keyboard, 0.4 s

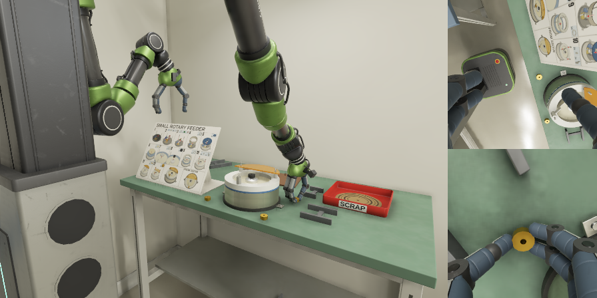R 272 391 961, -4 100 -2, -86 -5 -51, 15, tips 0 -18 145, 12 16 146, -12 14 147. L -201 56 1034, 0 100 0, 84 0 54, 88, tips 0 53 145, 12 -52 147, -12 -52 147. Base. Camera 409, 0 20 98, 100 1 0

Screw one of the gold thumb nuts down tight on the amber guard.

R> r31 s1 x15 thumb 0 6 -3 index 0 -6 -2 middle 0 -6 -3
